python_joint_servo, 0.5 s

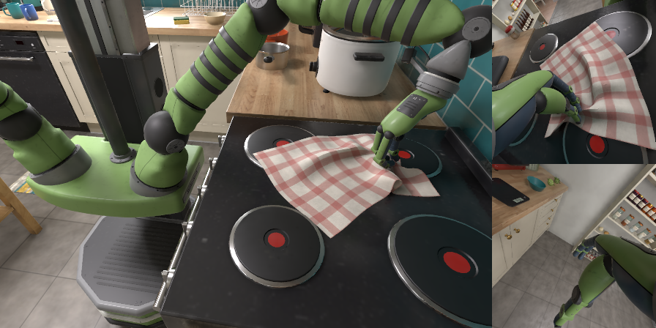R joints -51 42 -29 50 -16 68 29, 684 51 1117, 0 0 -100, 100 0 0, 118, tips 15 -28 141, 23 110 144, 6 110 144. L joints -45 -23 -101 72 -13 94 -115, 143 793 943, -16 21 -97, -59 77 26, 1, tips 12 -34 146, 23 -48 143, 7 -52 144. Torso joints 269. Camera 637 550 1303, -76 -12 -64, -15 99 -1
right.servo_j([-0.887, 0.729, -0.504, 0.871, -0.281, 1.195, 0.499])
right.gripper.move(0.118)
right.move_thumb(0.015, -0.028, 0.141)
right.move_index(0.023, 0.110, 0.144)
right.move_middle(0.006, 0.110, 0.144)
left.servo_j([-0.794, -0.409, -1.761, 1.252, -0.228, 1.640, -2.014])
left.gripper.move(0.001)
left.move_thumb(0.012, -0.034, 0.146)
left.move_index(0.023, -0.048, 0.143)
left.move_middle(0.007, -0.052, 0.144)
torso.move(0.269)

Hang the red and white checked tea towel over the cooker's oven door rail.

right.servo_j([-0.886, 0.730, -0.504, 0.868, -0.280, 1.198, 0.498])
left.servo_j([-1.129, -0.470, -1.784, 1.198, -0.393, 1.769, -2.149])
left.gripper.move(0.000)
left.move_thumb(0.017, -0.065, 0.141)
left.move_index(0.019, -0.032, 0.136)
left.move_middle(0.006, -0.041, 0.139)
